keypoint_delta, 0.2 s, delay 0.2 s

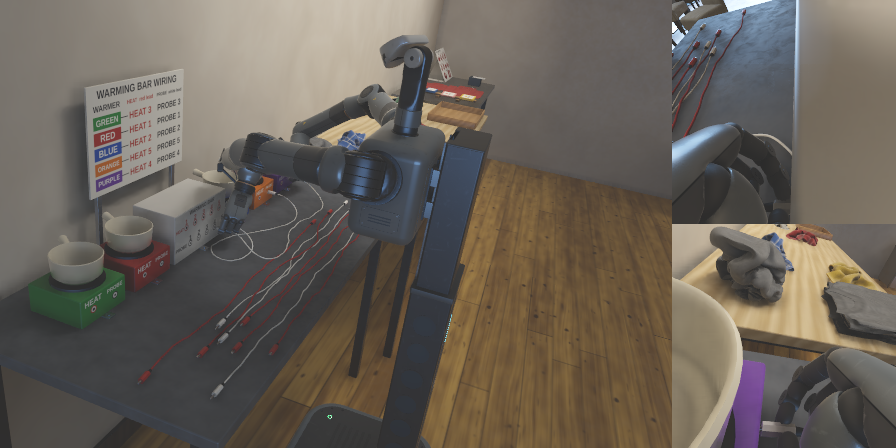R -58 798 2127, -31 93 18, 63 6 78, 0, tips 15 36 107, 25 55 109, 6 45 63, -14 43 57. L -247 792 1597, -30 94 18, -8 -21 97, 0, tips 14 -36 107, 25 -55 109, 6 -44 66, -13 -42 59. Base. Camera 827, 5 41 91, 99 -13 0

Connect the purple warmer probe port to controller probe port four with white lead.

R487500502499501500498501500t508523485i498478482m500500500r500500500 L490501504499499501499499501t505481490i499519487m500499498r500499499 B500500500
